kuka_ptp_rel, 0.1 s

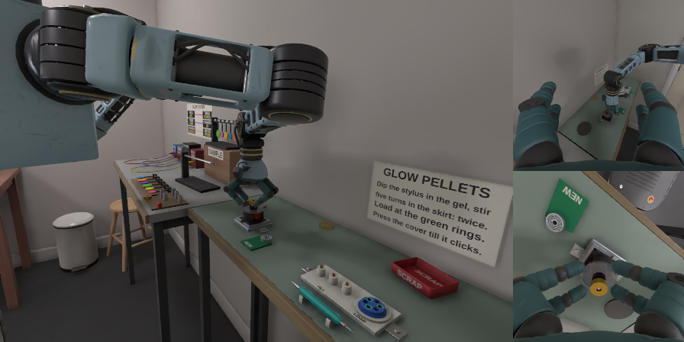R joints 83 49 -99 107 -99 78 130, 448 -186 59, 0 0 -100, -33 94 0, 30, tips 19 -23 109, 19 23 109, -19 23 109, -19 -23 109. L joints 26 37 -2 124 -76 67 -122, 443 92 381, 25 -96 -13, -97 -25 -4, 112, tips 19 66 131, 19 -66 131, -19 -66 131, -19 66 131. Torso joints 741. Base. Camera -57 -646 316, 73 64 -22, 66 -75 2

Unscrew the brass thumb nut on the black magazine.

R: PTP_REL {A1 -0.09, A2 -0.65, A3 0.06, A4 -0.33, A5 0.05, A6 0.12, A7 10.90}
